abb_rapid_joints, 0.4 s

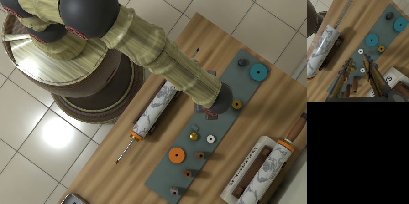R joints -8 3 42 92 0 41 61, 551 71 122, 3 0 -100, 80 60 3, 37. Torso joints 243. Base. Camera 467 -99 1352, -6 7 -100, 83 56 -1
MoveAbsJ [-7.6,3.2,41.7,92.1,0.1,40.9,61.0], vmax, fine, tool0;
g_MoveTo 36.6;
Set_torso [242.7];
Set_base [0.0,0.0,0.0];

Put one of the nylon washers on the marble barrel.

MoveAbsJ [-11.7,7.6,44.4,90.1,-8.7,34.8,69.3], vmax, fine, tool0;
